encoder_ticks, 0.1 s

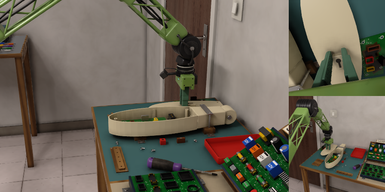R joints -6 53 80 0 47 9, 1001 102 831, 0 0 -100, 5 100 0, 23. Torso joints 593. Base. Camera 583 -1248 1414, 18 92 -36, 98 -19 0
1977,2650,2959,2046,2583,2152,23,593,0,0,2048

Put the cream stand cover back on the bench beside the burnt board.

1978,2670,2946,2037,2568,2120,0,594,0,0,2048
